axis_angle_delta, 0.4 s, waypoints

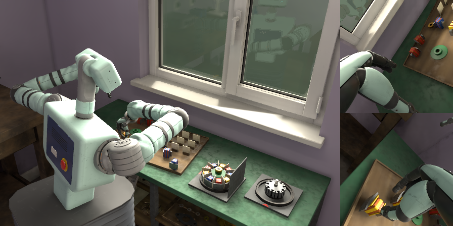R 349 240 862, 0 0 -100, -13 99 0, 19, tips 13 17 104, 13 61 105, 5 37 63. L 356 458 969, -1 0 -100, -100 0 1, 81, tips 13 10 103, 18 -89 104, 3 -90 105. Base. Camera -357 -1016 1782, 54 68 -49, 79 -62 1

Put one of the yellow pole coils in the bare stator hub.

right position: -0.1 -0.1 -3.6; rotation: 0.10 -0.05 -0.99 2.3; gripper: 1.9; thumb: 0.0 0.1 0.0; index: 0.0 0.1 0.0; middle: 0.0 0.0 0.1
